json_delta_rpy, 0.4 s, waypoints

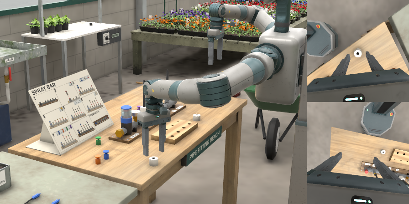R 440 -280 269, 0 0 -100, 0 100 0, 128. L 417 510 62, 0 0 -100, 50 86 0, 64. Base. Camera -354 2110 842, 41 -86 -31, -90 -44 0

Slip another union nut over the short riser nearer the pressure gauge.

{"right": {"position": {"x": 0.1, "y": 0.0, "z": 0.0}, "rotation": {"roll": 0.0, "pitch": -0.1, "yaw": 0.0}}, "left": {"position": {"x": 0.6, "y": -0.6, "z": -40.9}}, "base": {"forward": -0.1, "left": 0.1, "turn_left": 0.0}}
